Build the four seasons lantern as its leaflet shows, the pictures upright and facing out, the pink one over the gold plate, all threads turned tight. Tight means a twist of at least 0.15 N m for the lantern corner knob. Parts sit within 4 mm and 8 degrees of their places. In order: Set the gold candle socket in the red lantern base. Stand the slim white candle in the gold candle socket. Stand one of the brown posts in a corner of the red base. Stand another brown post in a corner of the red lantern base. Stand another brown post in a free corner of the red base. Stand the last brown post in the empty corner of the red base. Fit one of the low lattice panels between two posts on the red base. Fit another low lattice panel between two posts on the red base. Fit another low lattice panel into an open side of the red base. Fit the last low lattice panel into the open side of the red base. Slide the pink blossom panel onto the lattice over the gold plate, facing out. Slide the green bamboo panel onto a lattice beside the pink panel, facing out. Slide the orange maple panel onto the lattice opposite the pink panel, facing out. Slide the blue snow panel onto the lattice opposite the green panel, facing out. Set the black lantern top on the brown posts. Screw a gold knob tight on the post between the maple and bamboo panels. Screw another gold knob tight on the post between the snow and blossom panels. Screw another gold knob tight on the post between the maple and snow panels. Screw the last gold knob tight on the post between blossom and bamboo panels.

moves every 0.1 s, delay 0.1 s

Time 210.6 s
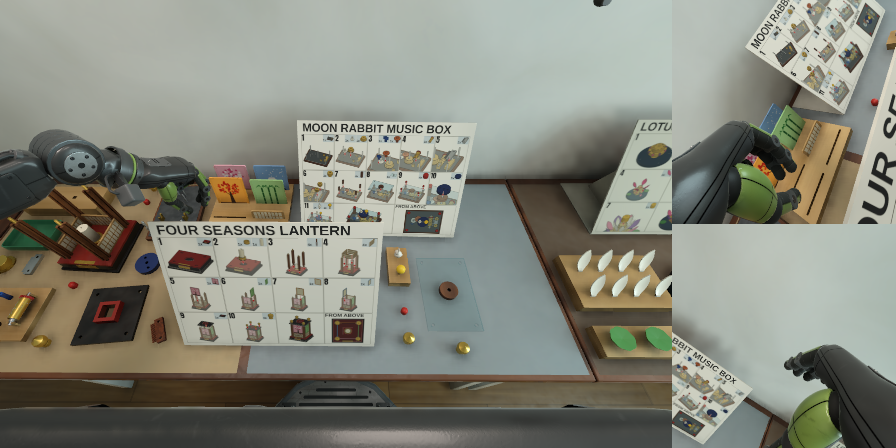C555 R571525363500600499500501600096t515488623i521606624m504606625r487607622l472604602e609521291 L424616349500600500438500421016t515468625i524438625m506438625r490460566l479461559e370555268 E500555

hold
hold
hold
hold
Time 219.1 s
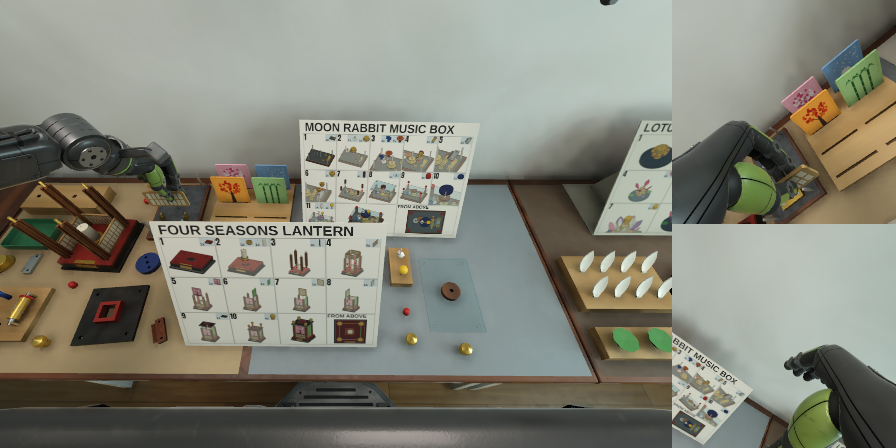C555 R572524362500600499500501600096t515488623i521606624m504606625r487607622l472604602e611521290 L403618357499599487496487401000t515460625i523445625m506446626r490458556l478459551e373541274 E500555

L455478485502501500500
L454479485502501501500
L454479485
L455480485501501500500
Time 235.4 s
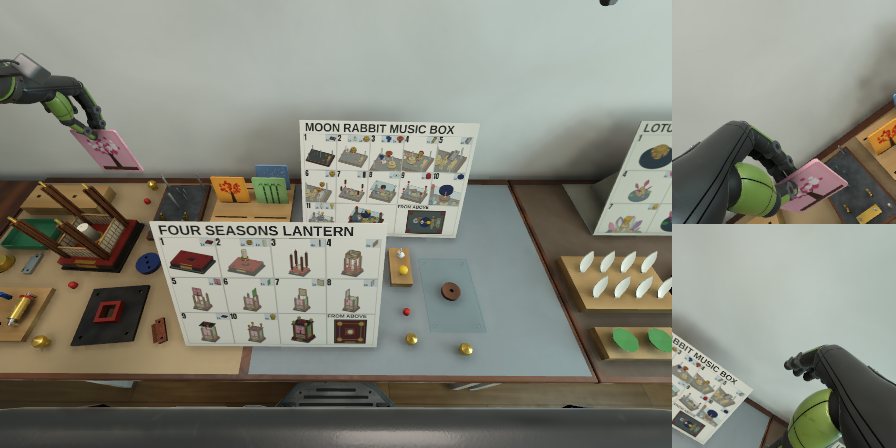C555 R572525362500600499500501600096t515488623i521606624m504606625r487607622l472604602e611521289 L377586367500600502495502400000t515460624i523446625m506446625r490458556l478458551e370546265 E500555

L458495468
L459497468500500500500
L460498468
L461499469500501500500
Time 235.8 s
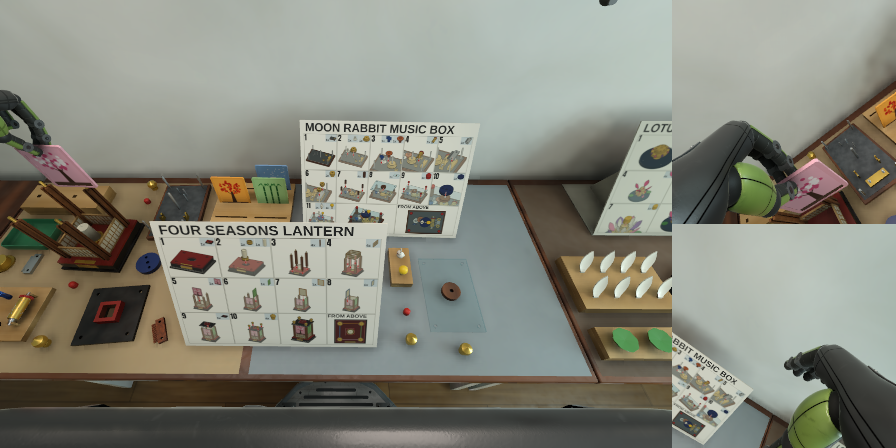C555 R572525362500600499500501600096t515488623i521606624m504606625r487607622l472604602e611521290 L360585353501600502494502400000t515460624i523446625m506446625r490458556l478458551e367546254 E500555

L466502473
L472505477
L479510483
L486512488501500501500
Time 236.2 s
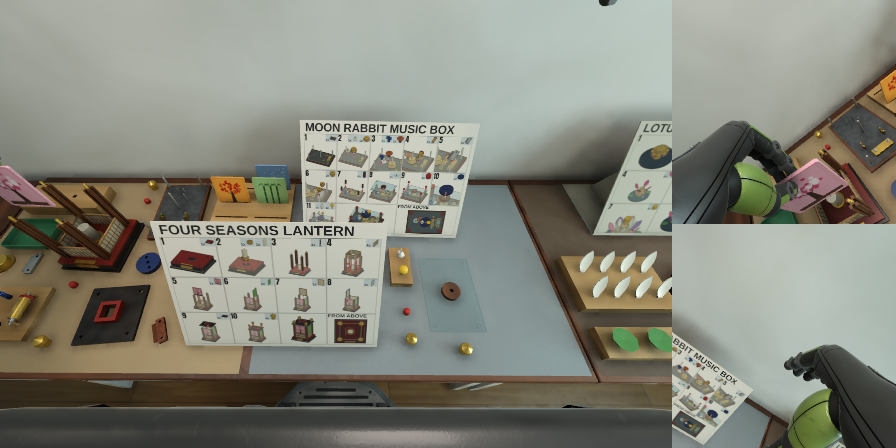C555 R572525363500600499500501600096t515488623i521606624m504606625r487607622l472604602e611521290 L347586344502600502493502400000t515460624i523446625m506446625r490458556l478458551e366546249 E500555

L494508493
hold
L501499499
hold
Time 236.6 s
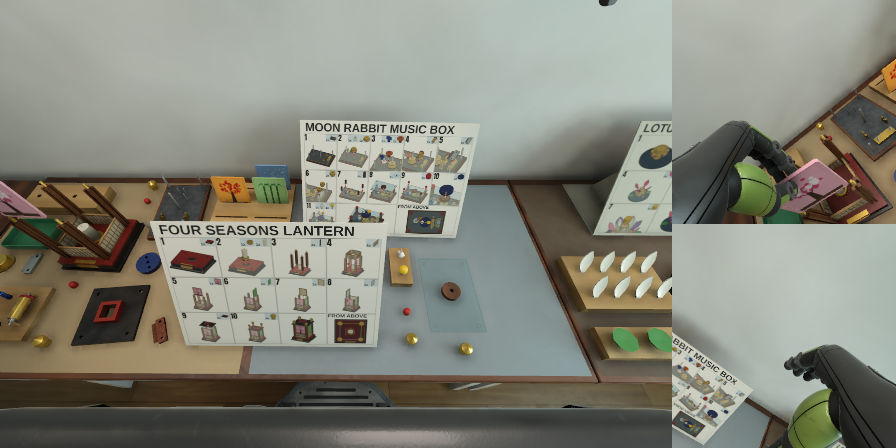C555 R572525363500600499500501600096t515488623i521606624m504606625r487607622l472604602e611521290 L343590341501600503493503400000t515460624i523446625m506446625r490458556l478458551e366547246 E500555

L501499499
L502502499501499500500
L503506499503499501500
L502511499
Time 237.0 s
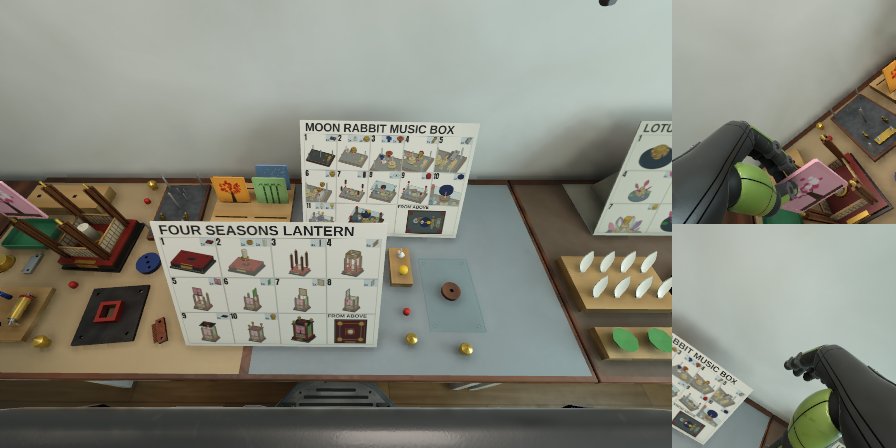C555 R572525363500600499500501600096t515488623i521606624m504606625r487607622l472604602e611521290 L343591341501600504494504400000t515460624i523446625m506446625r490458556l478458551e366547246 E500555

L501513499
L501509500
hold
hold
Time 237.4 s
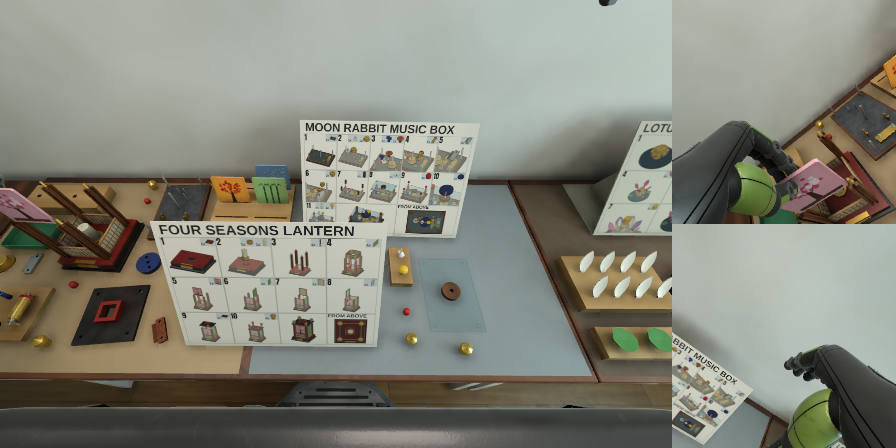C555 R572525363500600499500501600096t515488623i521606624m504606625r487607622l472604602e611521290 L343596341500600505494505400000t515460624i523446625m506446625r490458556l478458551e366547245 E500555

hold
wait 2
L502498499
L503498499
hold
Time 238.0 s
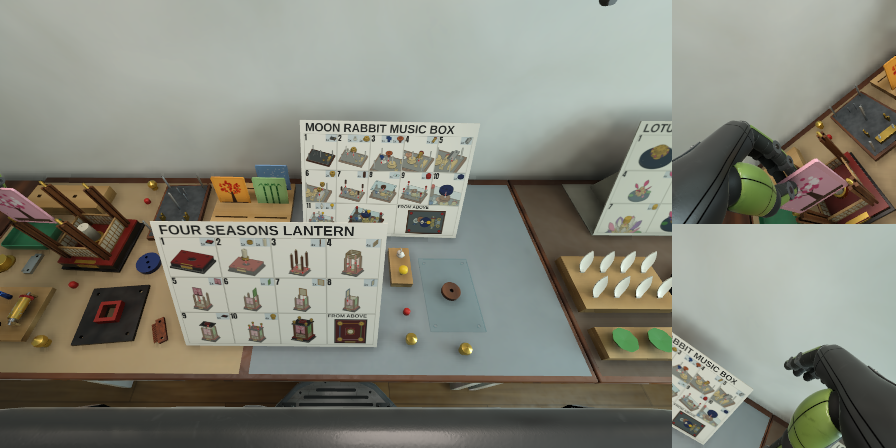C555 R572525363500600499500501600096t515488623i521606624m504606625r487607622l472604602e611521290 L343596341500600505494505400000t515460624i523446625m506446625r490458556l478458551e366547245 E500555

hold
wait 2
L500498499
hold
L500498499
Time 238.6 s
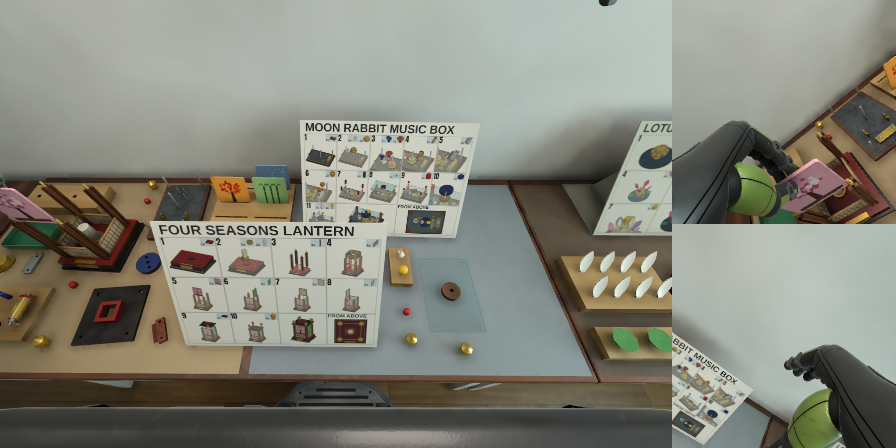C555 R572525363500600499500501600096t515488623i521606624m504606625r487607622l472604602e611521290 L343596341500600505494505400000t515460624i523446625m506446625r490458556l478458551e366547245 E500555

hold
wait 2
L501499499
L501501499
L501505498
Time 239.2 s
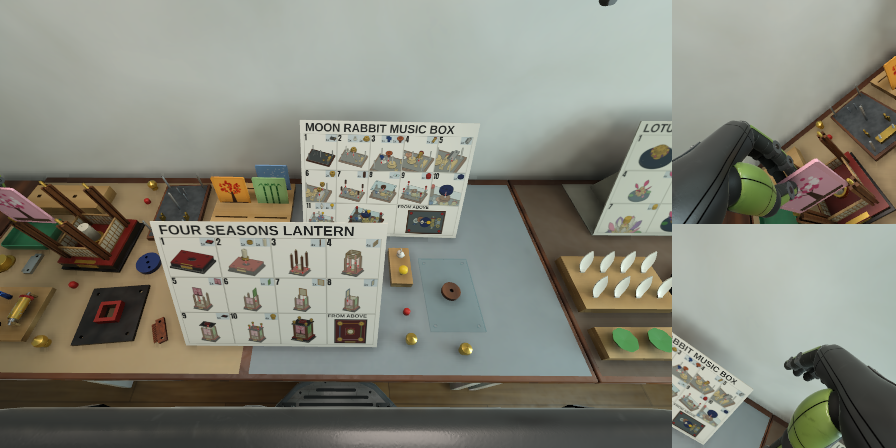C555 R572525363500600499500501600096t515488623i521606624m504606625r487607622l472604602e611521290 L343596341500600505494505400000t515460624i523446625m506446625r490458556l478458551e366547245 E500555

L501508498
L501505498
hold
hold
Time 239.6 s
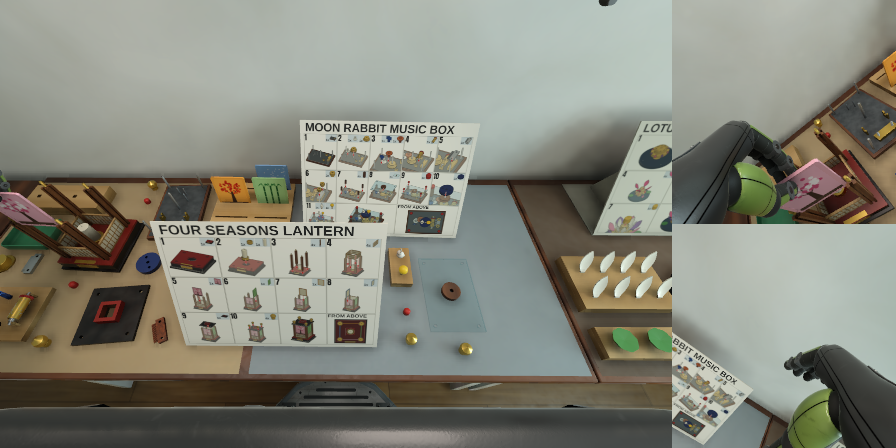C555 R572525363500600499500501600096t515488623i521606624m504606625r487607622l472604602e611521290 L343599341500600505494505400000t515460624i523446625m506446625r490458556l478458551e366547245 E500555

L501511499
L501525500
L501531500
L501529499
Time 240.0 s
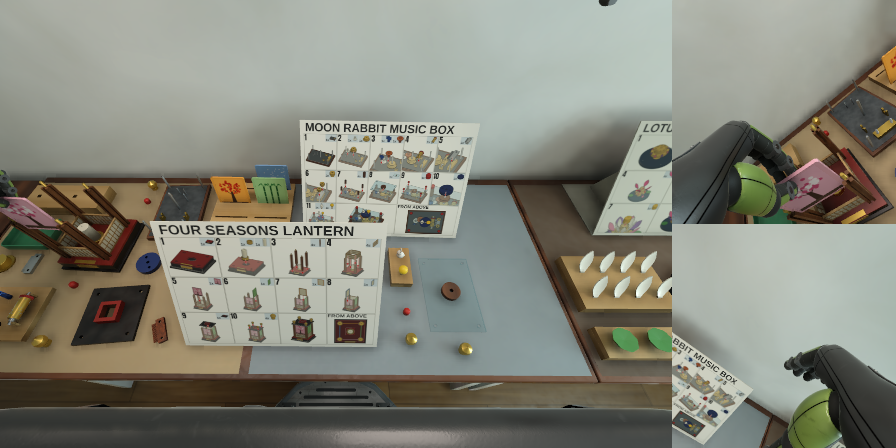C555 R572525363500600499500501600096t515488623i521606624m504606625r487607622l472604602e611521290 L343606341500600505494505400000t515460624i523446625m506446625r490458556l478458551e366548246 E500555

L501530498
L501529499
L501525499
L501518499
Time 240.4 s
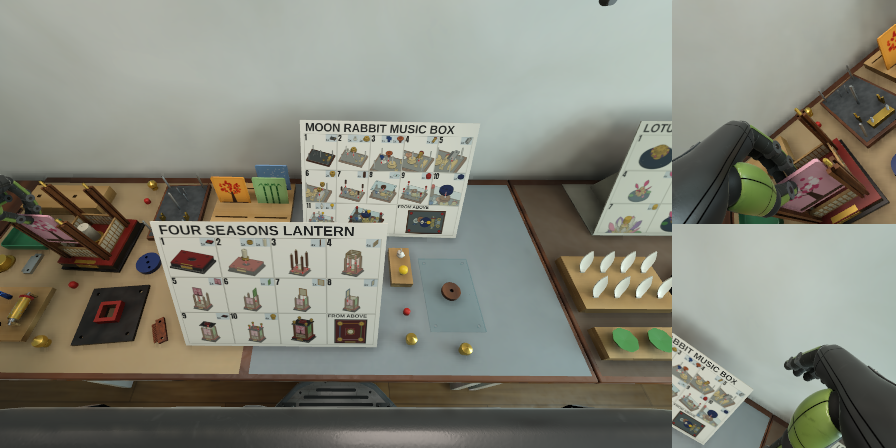C555 R572525363500600499500501600096t515488623i521606624m504606625r487607622l472604602e611521290 L343619341500600505494505400000t515460624i523446625m506446625r490458556l478458551e366550249 E500555

L501509498
L501502499
hold
hold
Lt500490496i499505498m500506497r500499500
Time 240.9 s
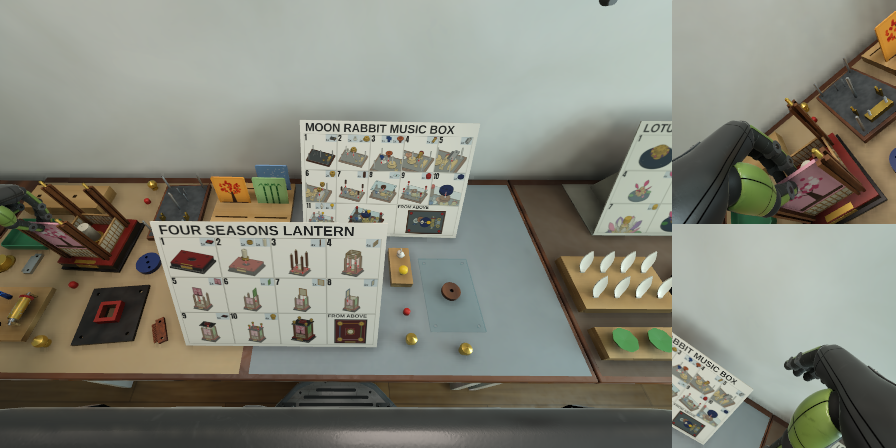C555 R572525363500600499500501600096t515488623i521606624m504606625r487607622l472604602e611521290 L343623341500600505494505400000t515461624i523446625m506446625r490458556l478458551e366551250 E500555

Lt500497499i500502499m500502499
L501498499t500501500i500499500m500499500r500501500
Lt500503500i500497500m500496500r500501500
Lt500504500i500495500m500495500
Lt500508500i500492500m500492500r500500503l501502504
Lt500506500r500501503l500501503
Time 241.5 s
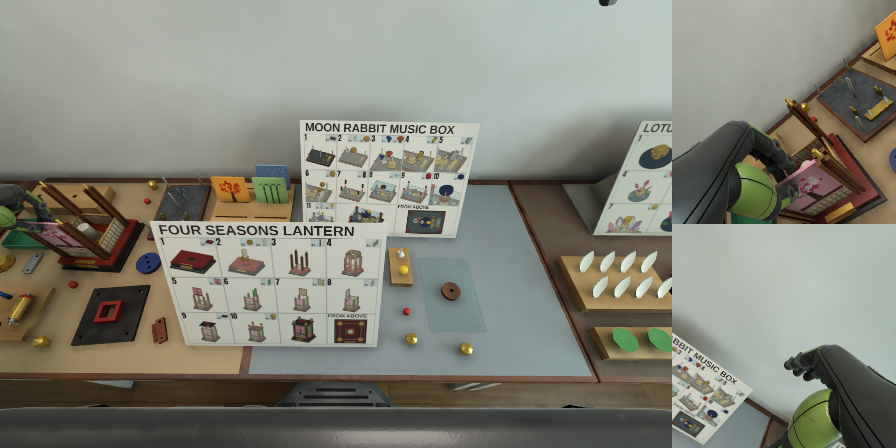C555 R572525363500600499500501600096t515488623i521606624m504606625r487607622l472604602e611521290 L343623341500600505494505400008t515465624i524442625m506441625r490458556l478458551e366551250 E500555

Lr500501507l501502506
Li500499500m500499500l500501503
Lr500500504l500500503
Lr500500502l500500502
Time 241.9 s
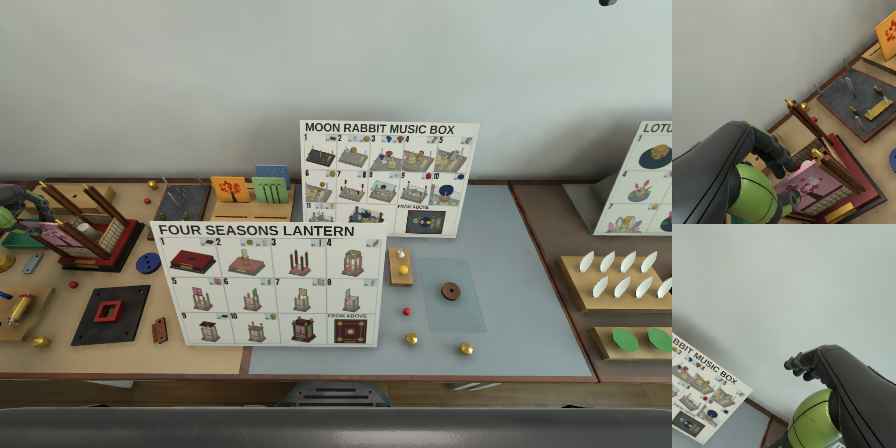C555 R572525363500600499500501600096t515488623i521606624m504606625r487607622l472604602e611521290 L343623341500600505494505400018t515469624i524437625m506436625r490460563l478461557e366551250 E500555

Lr500500502
hold
Lr500500501l501500501
hold
L501496499
L501485499
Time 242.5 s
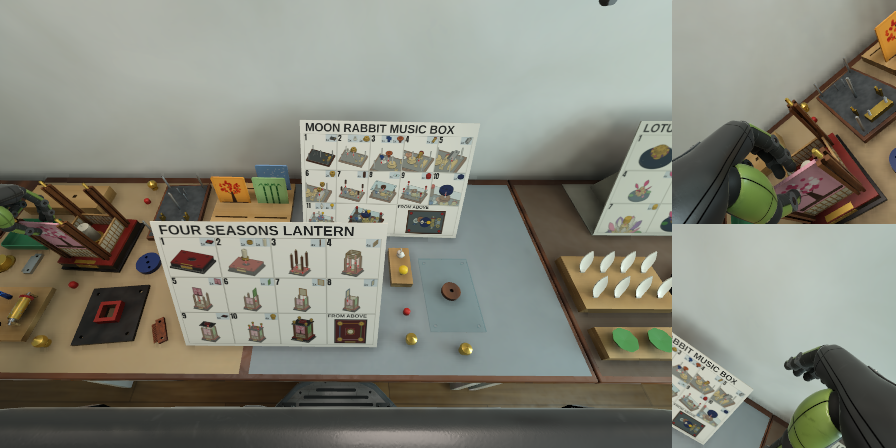C555 R572525363500600499500501600096t515488623i521606624m504606625r487607622l472604602e611521290 L343623341500600505494505400018t515470624i524437625m506436625r490460566l479461559e366551250 E500555

L503474500t500501500i500499500m500499500
L509468502
L519469506498500500500
L533476513497499500500
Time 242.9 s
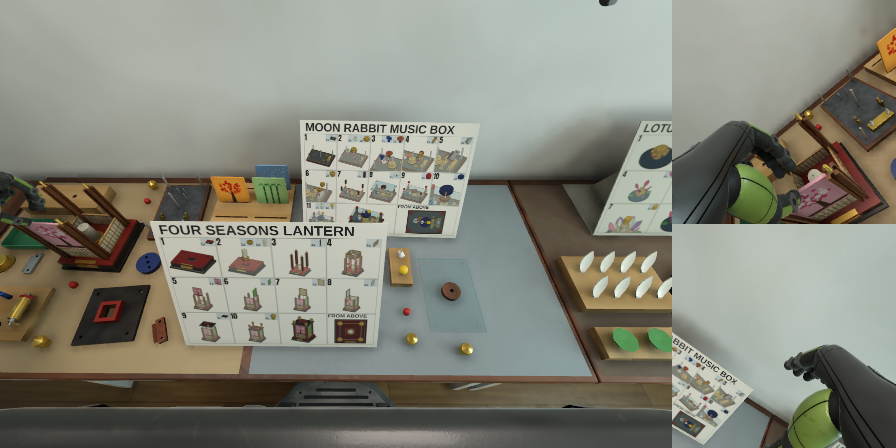C555 R572525363500600499500501600096t515488623i521606624m504606625r487607622l472604602e611521290 L346611342500600504494504400020t515470624i524436625m506436625r490460566l479461559e366549247 E500555

L544485519497499500500
L550493521497500500500
L553497522496500500500
L552501521496499500500
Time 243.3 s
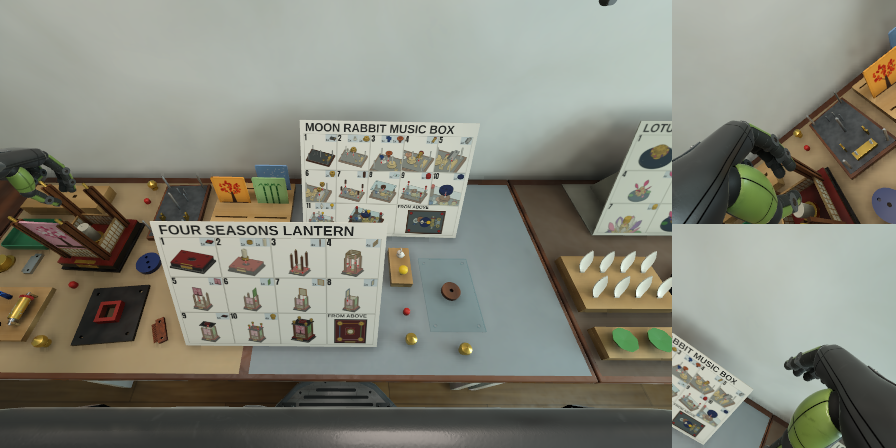C555 R572525363500600499500501600096t515488623i521606624m504606625r487607622l472604602e611521290 L366608351500600499495499400020t515470624i524436625m506435625r490460566l479461559e367549253 E500555

L552504521497499500500
L552506521497499500500
L552507521497500500500e510504533
L551507520497500500500e513502537
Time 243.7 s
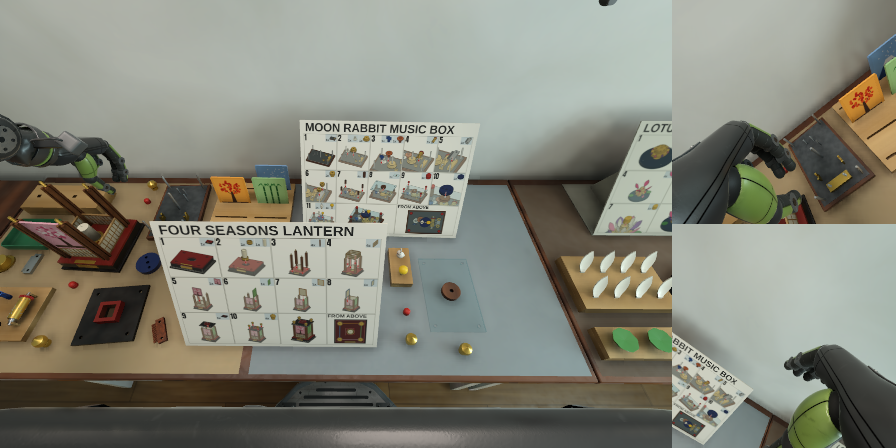C555 R572525362500600499500501600096t515488623i521606624m504606625r487607622l472604602e611521290 L388611360499600494496494400020t515470624i524436625m506435625r490460566l479461559e370552266 E500555

L551507521497499500500e516505538
L551508521497499500500e519506539
L551509521497499500500e522509538
L551508520497500500500e526508540
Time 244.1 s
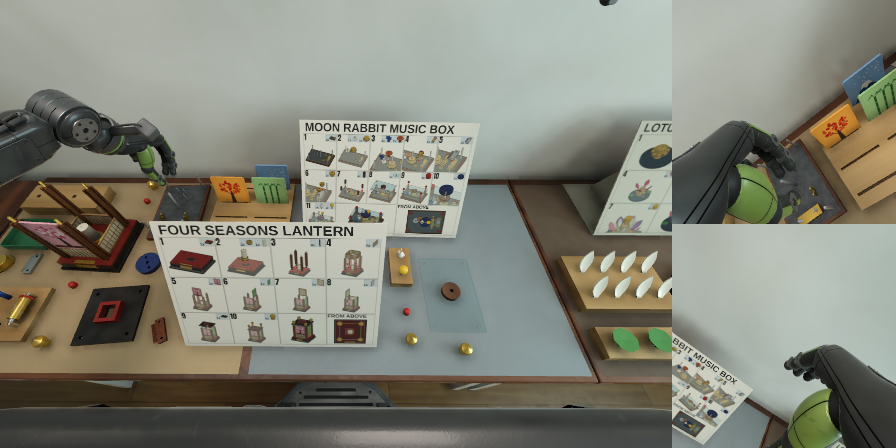C555 R572525362500600499500501600096t515488623i521606624m504606625r487607622l472604602e611521289 L409615370499599489497489401020t515470624i524436625m506435625r490460566l479461559e378554282 E500555

L551510520497500500500e529506539
L551510520497499500500
L550511520497499500500
L549512520497500500500
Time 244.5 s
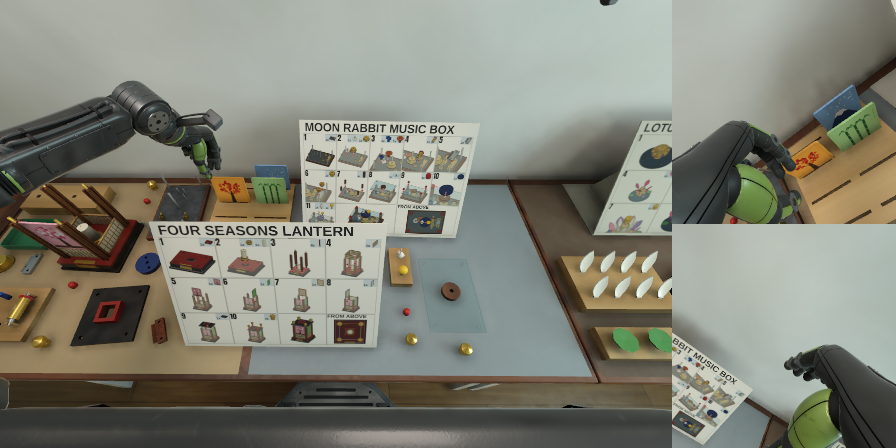C555 R572525362500600499500501600096t515488623i521606624m504606625r487607622l472604602e611521289 L431620379499599484498484401020t515470624i524436625m506435625r490460566l479461559e391557297 E500555

L547514519497500500500
L541515516
L534516513498499501500
L524517510
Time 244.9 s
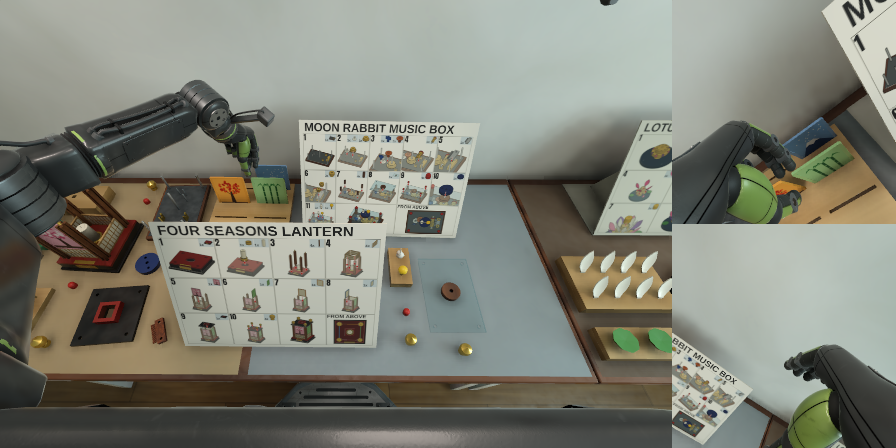C555 R572525362500600499500501600096t515488623i521606624m504606625r487607622l472604602e611521289 L448626386499598480499480402020t515470624i524436625m506435625r490460566l479461559e407561308 E500555

L516518506499500500500
L507511502
L502503500
hold
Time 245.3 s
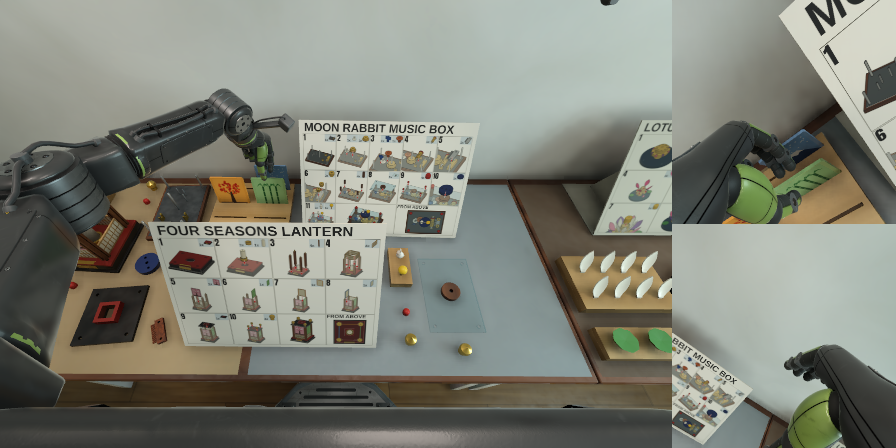C555 R572525362500600499500501600096t515488623i521606624m504606625r487607622l472604602e611521289 L453632388499598479499478402020t515470624i524436625m506435625r490460566l479461559e413564311 E500555

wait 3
L499499499
L498499499
hold
hold
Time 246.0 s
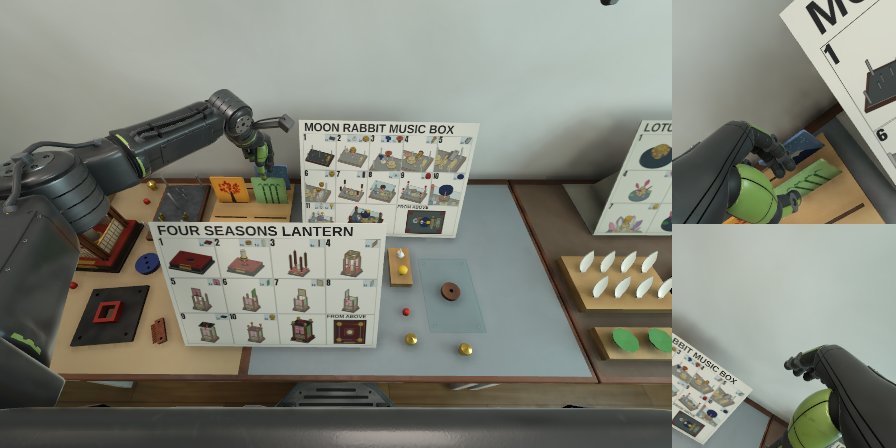C555 R572525362500600499500501600096t515488623i521606624m504606625r487607622l472604602e611521289 L453632388499598479499479402020t515470624i524436625m506435625r490460566l479461559e413564311 E500555

hold
L499508501
L499518503e511508502
L499523502e512510502
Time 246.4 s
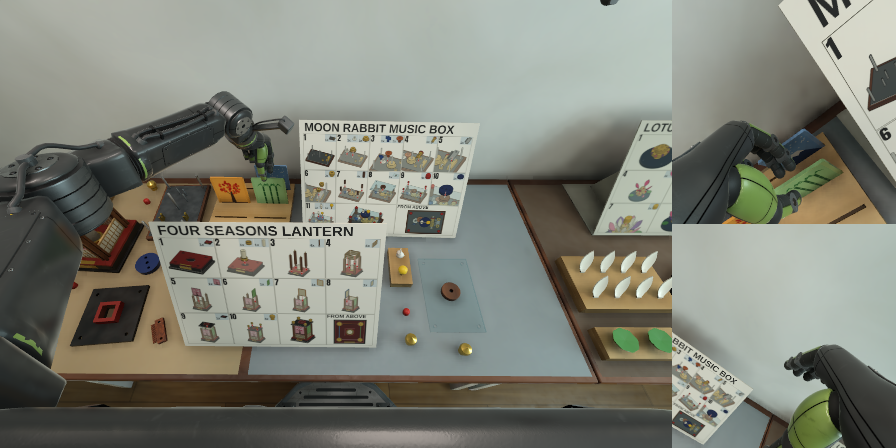C555 R572525362500600499500501600096t515488623i521606624m504606625r487607622l472604602e611521289 L453636389499598478498478402020t515470624i524436625m506435625r490460566l479461559e415566311 E500555

L499519501e510510501
L500511499e507506501
L499503499
hold
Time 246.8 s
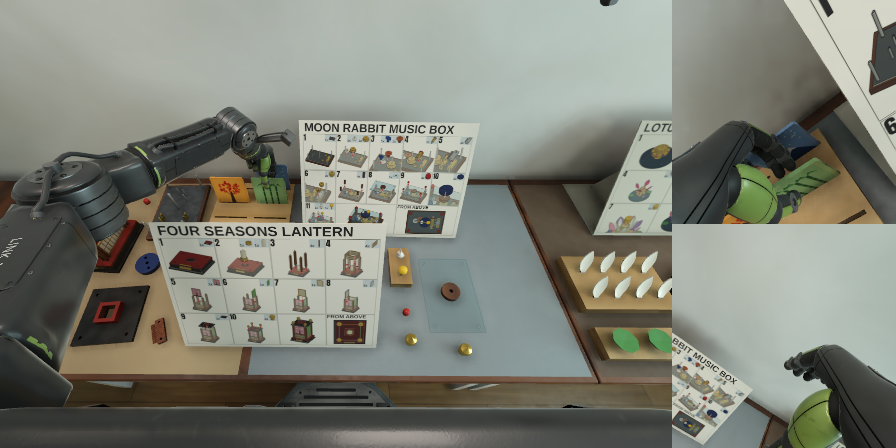C555 R572525362500600499500501600096t515488623i521606624m504606625r487607622l472604602e611521289 L452642390499598479499478402020t515470624i524436625m506435625r490460566l479461559e417569311 E500555

Lt500495500i500505500m500505500
hold
Lt500495500i500505500m500505500
Lt500496500i500505500m500505500
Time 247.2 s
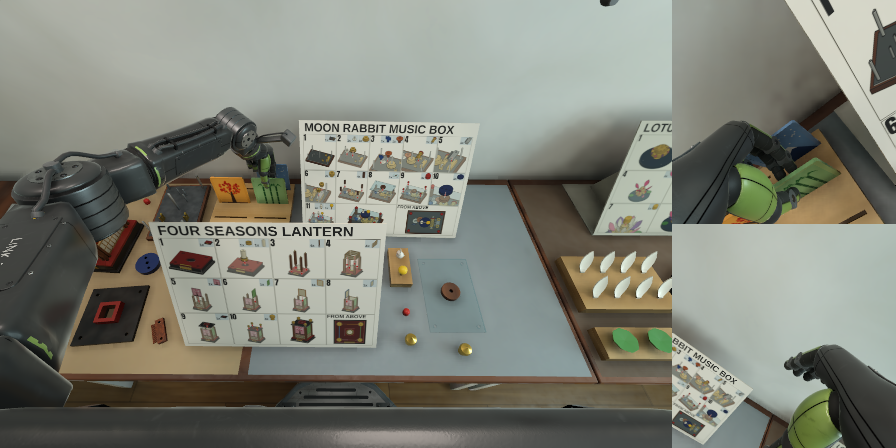C555 R572525362500600499500501600096t515488623i521606624m504606625r487607622l472604602e611521289 L452642390499598479499479402010t515466624i524441625m506440625r490460566l479461559e417569311 E500555

Lt500496500i500505500m500505500
Lt500496500i500505500m500505500
Lt500495500i500505500m500505500
Lt500499500i500501500m500501500
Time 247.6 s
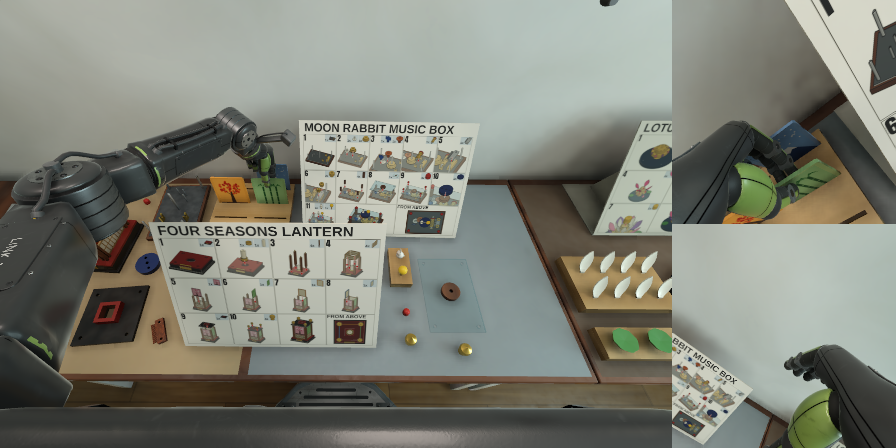C555 R572525362500600499500501600096t515488623i521606624m504606625r487607622l472604602e611521289 L452642390499598479498479402002t515463625i524446626m507446626r490460566l479461559e417569311 E500555

Lt501493497i499503498m500502498r500500499
Lt501488495i498505498m499505497r500500497l500500497
L499498499t502485494i498506497m499506496
L500493499t502487495r500500497
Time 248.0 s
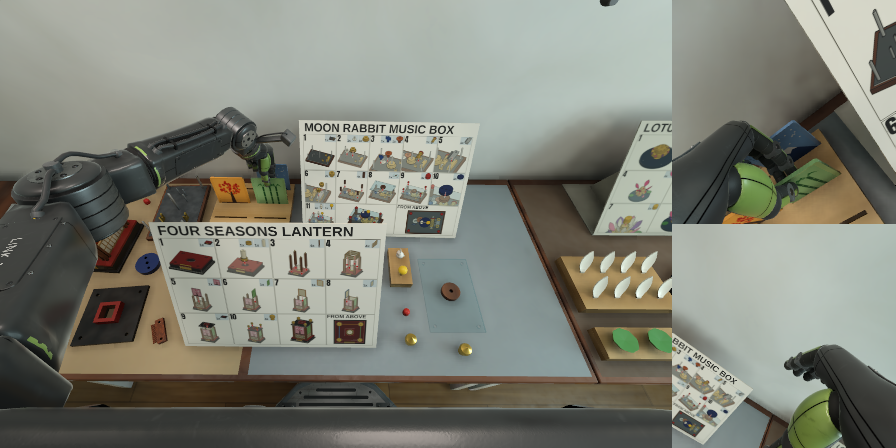C555 R572525362500600499500501600096t515488623i521606624m504606625r487607622l472604602e611521289 L452642390499598479498479402000t515461624i523446625m506446625r490460563l479460557e417568311 E500555

L500488498i499507497m500507497r500500497l501499498
L499486498l501499498
L499487498t501487496r500500497l501499498
L500491499500500499500l500500498
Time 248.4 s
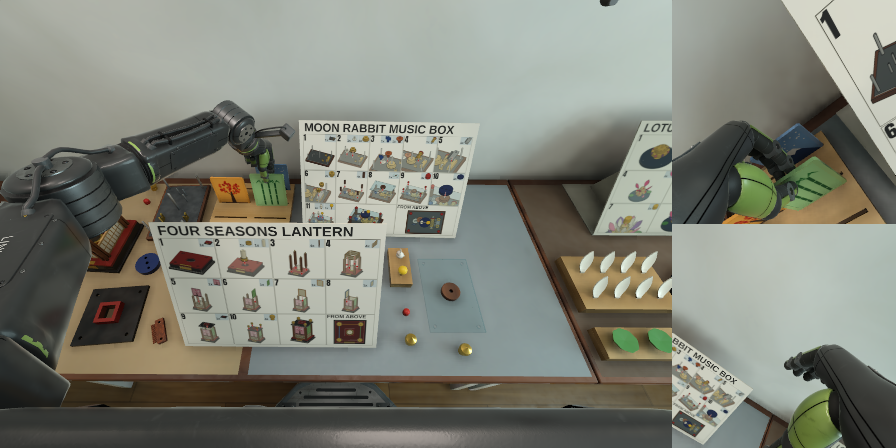C555 R572525362500600499500501600096t515488623i521606624m504606625r487607622l472604602e611521289 L452637390499598479498479402000t515460624i524446625m507446625r490460560l479459554e415566311 E500555

Lr500499497l500500498
hold
Lr500499498l500499498
L500497498500499500500
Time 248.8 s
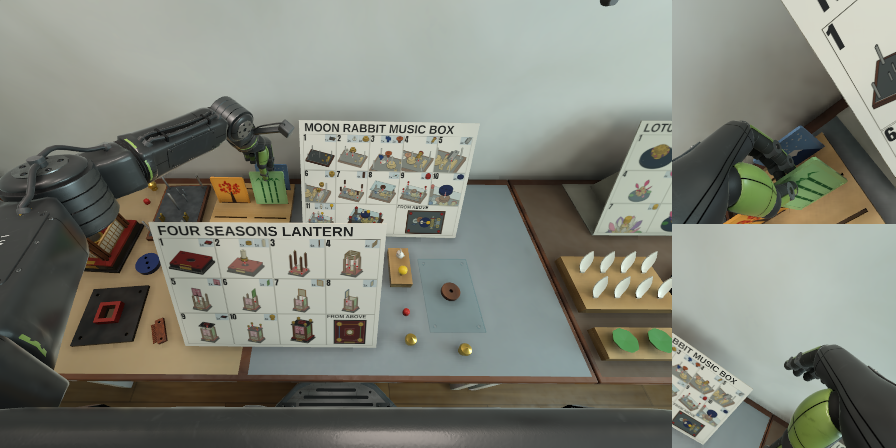C555 R572525362500600499500501600096t515488623i521606624m504606625r487607622l472604602e611521289 L452636390500598479498479402000t515460624i524446625m507446625r490459557l479459552e415566311 E500555

L499484498501495500500
L498469498501491500500r499499499
L496457498502487500500
L494452496502485501500e492476501
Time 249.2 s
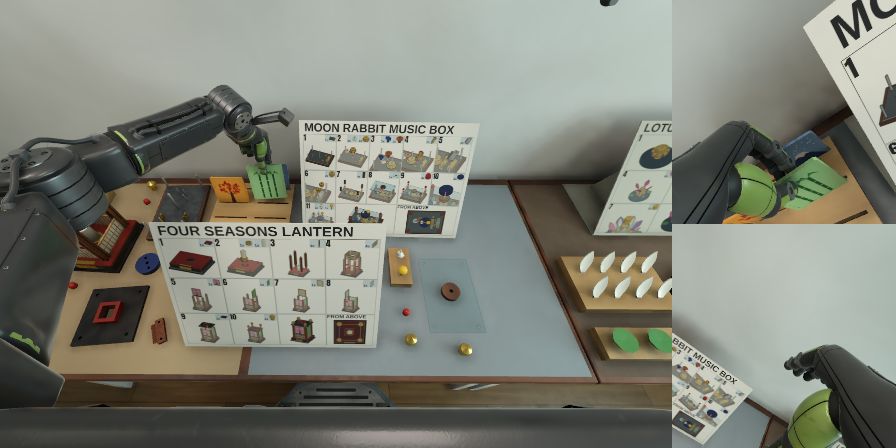C555 R572525362500600499500501600096t515488623i521606624m504606625r487607622l472604602e611521289 L452625390502598481510481402000t515460624i524446625m507446625r490458556l478458551e412561311 E500555

L490451495502484501500e491475499
L487451493502484501500e490477497
L482453492502484501500e488477495
L477458490502484501500
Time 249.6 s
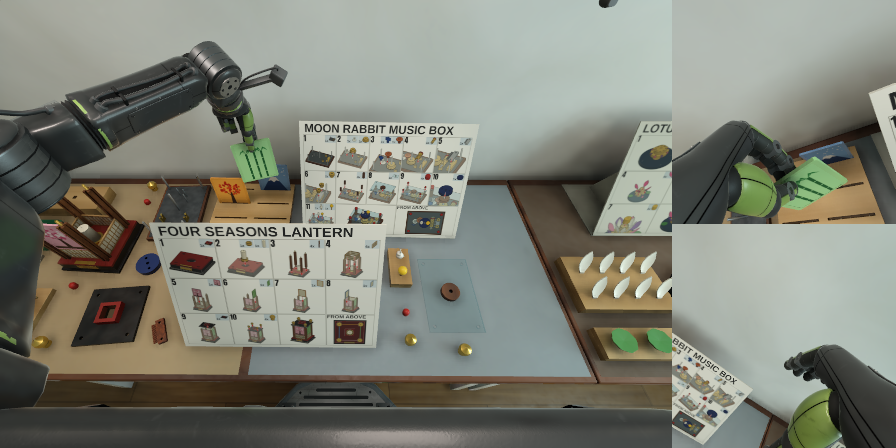C555 R572525362500600499500501600096t515488623i521606624m504606625r487607622l472604602e611521289 L447605388505599485533485407000t515460624i524446625m507446625r490458556l478458551e406551309 E500555

L470461487502484501500
L465464485502484501500
L461473484501485501500
L459479483501485501500
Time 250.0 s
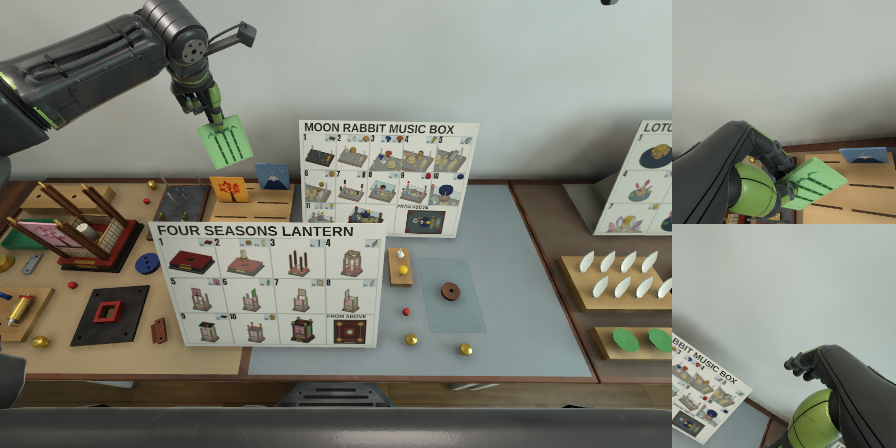C555 R572525362500600499500501600096t515488623i521606624m504606625r487607622l472604602e611521289 L433590382506599490555488417000t515460624i524446625m507446625r490458556l478458551e398544304 E500555

L456485482501484502500e479491482
L455490481502484502500
L455494481501484502500
L453497481501484502500
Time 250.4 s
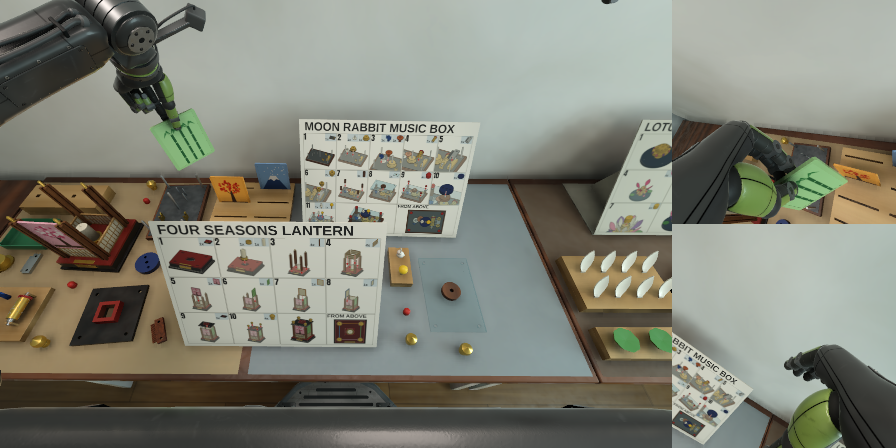C555 R572524362500600499500501600096t515488623i521606624m504606625r487607622l472604602e611521289 L414585375506600494573492432000t515460624i524446625m507446625r490458556l478458551e388542296 E500555

L453501481501484502500
L453503481501484502500
L455503481501485502500
L454502481501484503500e487499482
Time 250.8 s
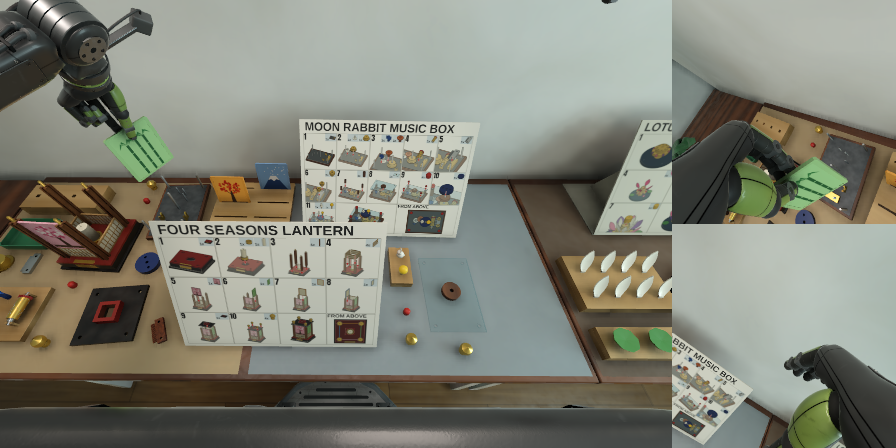C555 R572524362500600499500501600096t515488623i521606624m504606625r487607622l472604602e611521289 L394586367504600497587495451000t515460624i524446625m507446625r490458556l478458551e381543287 E500555

L455503481501484503500
L454502482500484503500
L455503482500484502500i498506498m499508496r500499500
L457503482500485502500
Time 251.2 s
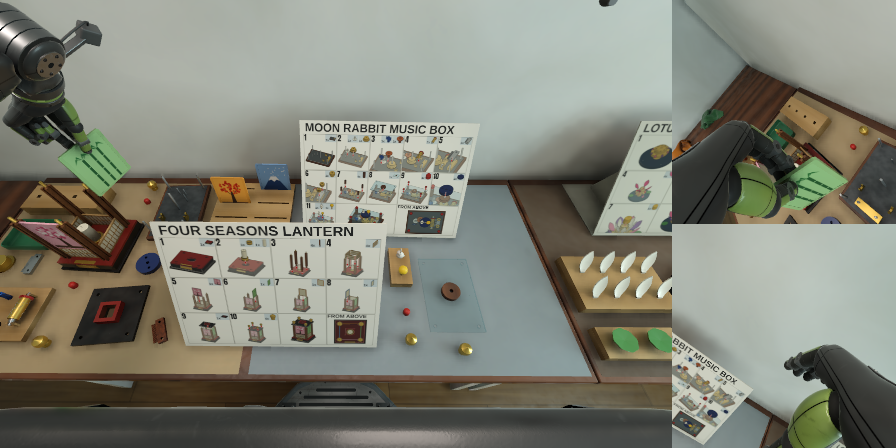C555 R572525362500600499500501600096t515488623i521606624m504606625r487607622l472604602e611521289 L374589359501600498596498473000t515460624i524446625m507446625r490458556l478458551e376544280 E500555

L461503483500487503500
L466502485500488503500
L472502488500490502500
L478502490500492501500
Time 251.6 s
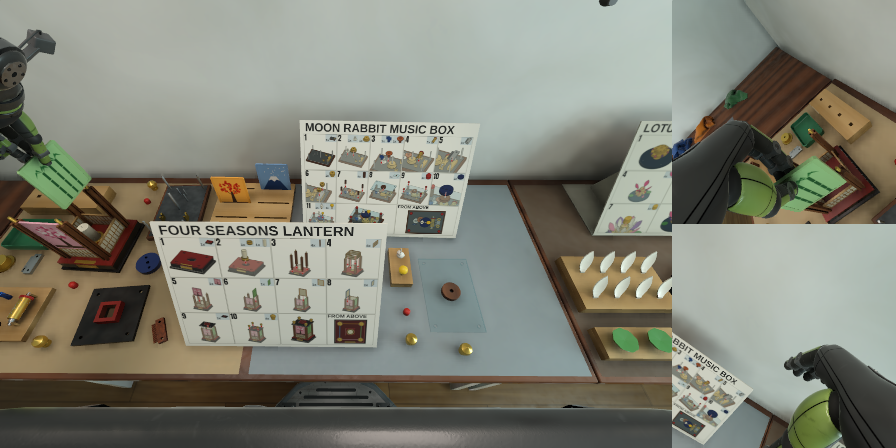C555 R572525362500600499500501600096t515488623i521606624m504606625r487607622l472604602e611521289 L359590353498600498600501491000t515460624i523446625m507446625r490457556l478458551e374545276 E500555

L488501494500495501500
hold
hold
hold
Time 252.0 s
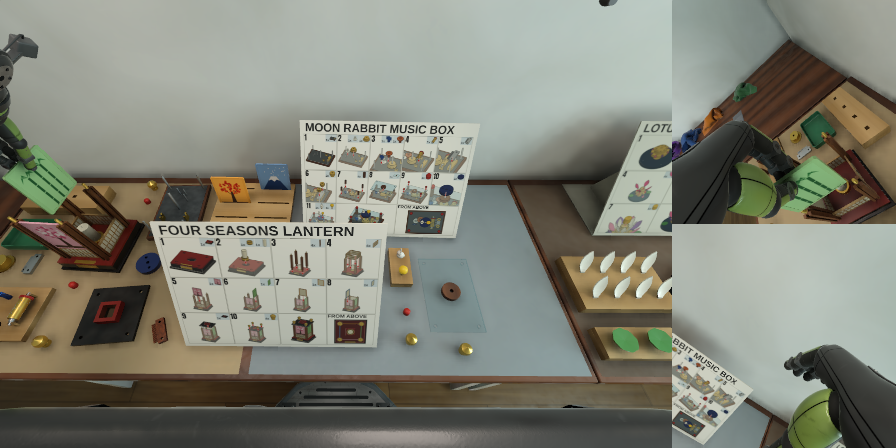C555 R572525362500600499500501600096t515488623i521606624m504606625r487607622l472604602e611521289 L355591352498600498600502495000t515460624i523446625m507446625r490457556l478458551e374546275 E500555

hold
hold
L502498499
L503498499
hold
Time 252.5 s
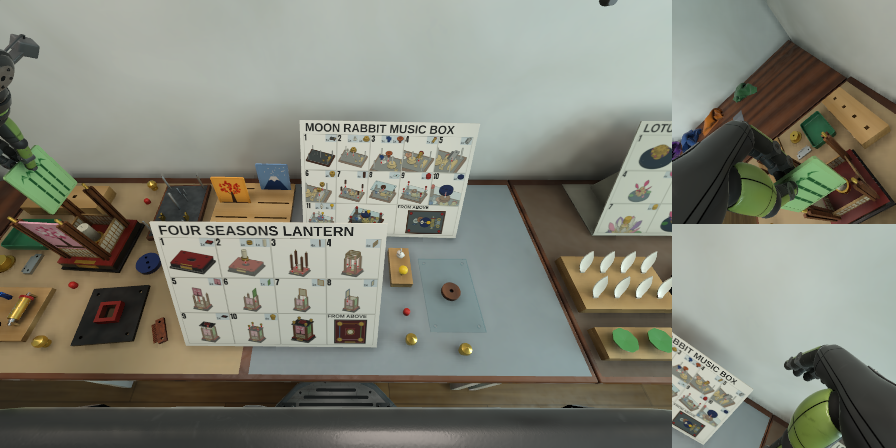C555 R572525362500600499500501600096t515488623i521606624m504606625r487607622l472604602e611521289 L356591352498600497600502495000t515460624i523446625m507446625r490457556l478458551e374546276 E500555

hold
hold
L500503500502502501500
L500508500502503502500
L499513499502502502500
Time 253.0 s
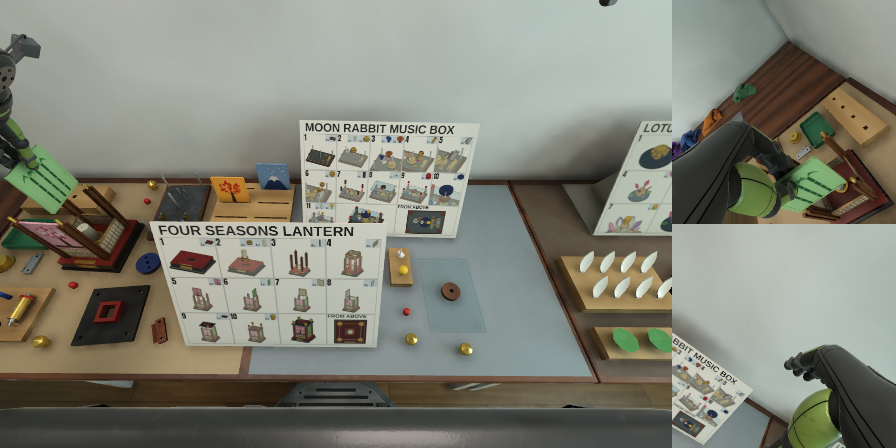C555 R572525362500600499500501600096t515488623i521606624m504606625r487607622l472604602e611521289 L356592353497600499600503494000t515460624i523446625m507446625r490457556l478458551e373546275 E500555

L500515499501501501500e499502500
L501510499e500500501
hold
hold
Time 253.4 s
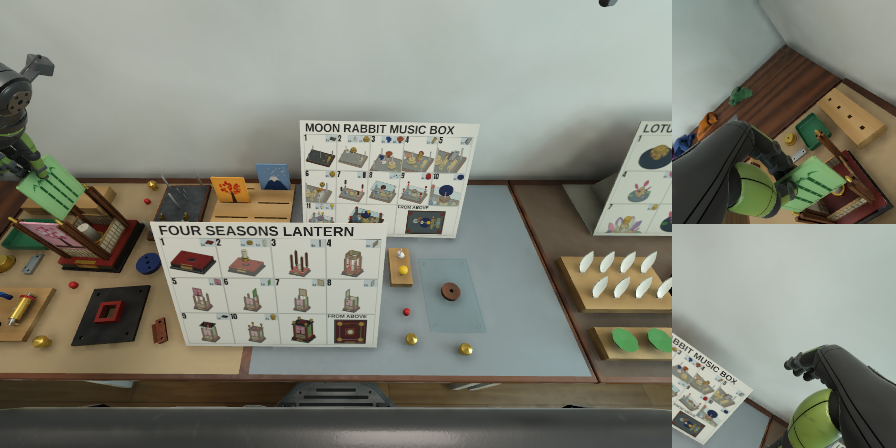C555 R572525362500600499500501600096t515488623i521606624m504606625r487607622l472604602e611521289 L355597353495600500600505492000t515460624i523446625m507446625r490457556l478458551e373547274 E500555

hold
L500499498
L500500498
L501504498
L501508499
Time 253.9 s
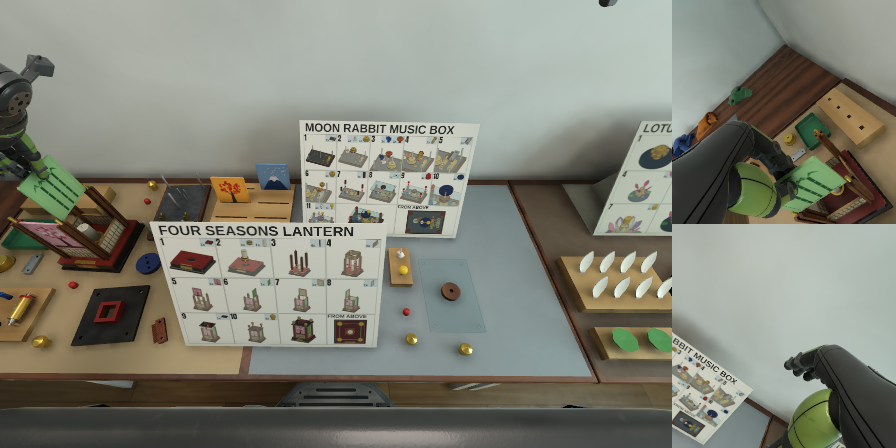C555 R572525362500600499500501600096t515488623i521606624m504606625r487607622l472604602e611521289 L355598352495600500600505492000t515460624i523446625m507446625r490457556l478458551e373547274 E500555

L501506499
hold
hold
hold
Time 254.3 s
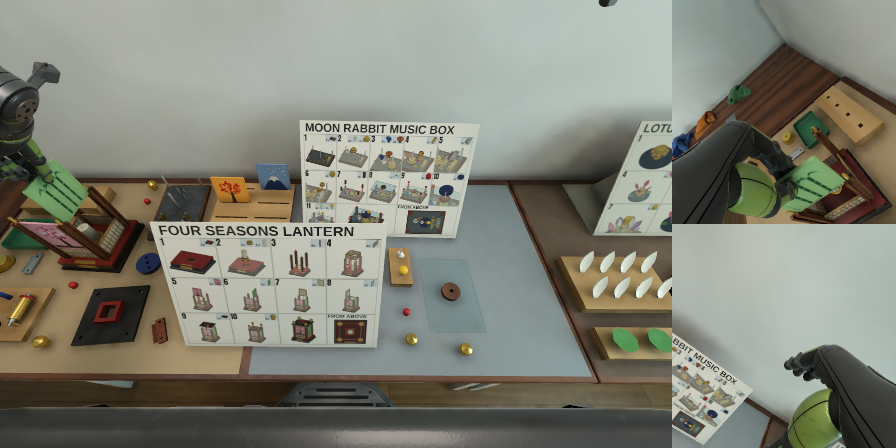C555 R572525362500600499500501600096t515488623i521606624m504606625r487607622l472604602e611521289 L356600352495600500600505492000t515460624i523446625m507446625r490457556l478458551e373548274 E500555

L500512499
L500525499
L501531499
L501531499
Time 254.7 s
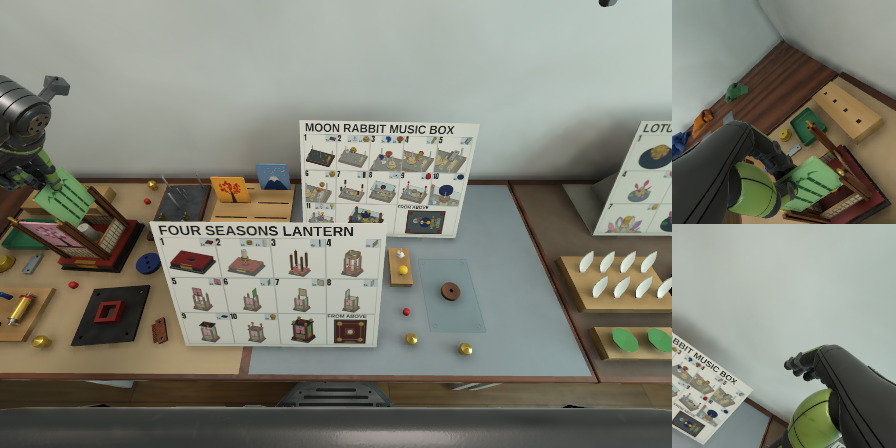C555 R572525362500600499500501600096t515488623i521606624m504606625r487607622l472604602e611521289 L355609353495600500600505492000t515460624i523446625m507446625r490457556l478458551e374551275 E500555

L500530499
L500529499
L501524499e504506508
L501518499
